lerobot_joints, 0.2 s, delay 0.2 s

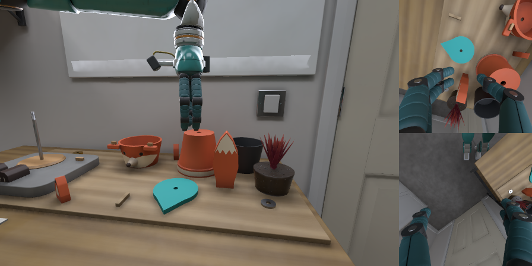R joints 127 58 -74 85 -58 111 152, 418 -135 407, 0 0 -100, 0 100 0, 126, tips 0 -75 146, 12 74 147, -12 74 147. L joints 87 87 -72 101 -75 89 86, 434 367 161, -4 -4 -100, 61 79 -5, 41, tips 0 30 146, 12 -29 147, -12 -29 147. Torso joints 479. Base. Head 46 13. Camera 173 67 226, 68 70 -22, 72 -70 0
{"right_j1.pos": 127.0, "right_j2.pos": 57.6, "right_j3.pos": -73.5, "right_j4.pos": 84.5, "right_j5.pos": -58.3, "right_j6.pos": 110.6, "right_j7.pos": 151.8, "right_grip.pos": 100, "right_thumb_x.pos": 0.0, "right_thumb_y.pos": -74.9, "right_thumb_z.pos": 145.6, "right_index_x.pos": 11.5, "right_index_y.pos": 73.6, "right_index_z.pos": 146.7, "right_middle_x.pos": -11.5, "right_middle_y.pos": 73.6, "right_middle_z.pos": 146.7, "left_j1.pos": 87.4, "left_j2.pos": 87.4, "left_j3.pos": -72.2, "left_j4.pos": 101.3, "left_j5.pos": -75.2, "left_j6.pos": 89.1, "left_j7.pos": 86.0, "left_grip.pos": 33, "left_thumb_x.pos": 0.0, "left_thumb_y.pos": 29.8, "left_thumb_z.pos": 145.7, "left_index_x.pos": 11.5, "left_index_y.pos": -28.6, "left_index_z.pos": 146.6, "left_middle_x.pos": -11.5, "left_middle_y.pos": -28.9, "left_middle_z.pos": 146.5, "t1.pos": 479.5, "forward.pos": 0.0, "left.pos": 0.0, "turn_left.pos": 0.0, "pan.pos": 45.9, "tilt.pos": 13.0}

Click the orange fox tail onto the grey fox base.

{"right_j1.pos": 127.0, "right_j2.pos": 57.6, "right_j3.pos": -73.5, "right_j4.pos": 84.6, "right_j5.pos": -58.2, "right_j6.pos": 110.5, "right_j7.pos": 151.9, "right_grip.pos": 100, "right_thumb_x.pos": 0.0, "right_thumb_y.pos": -74.9, "right_thumb_z.pos": 145.6, "right_index_x.pos": 11.5, "right_index_y.pos": 73.6, "right_index_z.pos": 146.8, "right_middle_x.pos": -11.5, "right_middle_y.pos": 73.6, "right_middle_z.pos": 146.8, "left_j1.pos": 90.9, "left_j2.pos": 74.1, "left_j3.pos": -71.3, "left_j4.pos": 89.9, "left_j5.pos": -77.4, "left_j6.pos": 93.4, "left_j7.pos": 74.5, "left_grip.pos": 33, "left_thumb_x.pos": 0.0, "left_thumb_y.pos": 29.8, "left_thumb_z.pos": 145.6, "left_index_x.pos": 11.5, "left_index_y.pos": -28.2, "left_index_z.pos": 146.6, "left_middle_x.pos": -11.5, "left_middle_y.pos": -28.6, "left_middle_z.pos": 146.5, "t1.pos": 479.5, "forward.pos": 0.1, "left.pos": 0.0, "turn_left.pos": 0.0, "pan.pos": 45.7, "tilt.pos": 13.0}
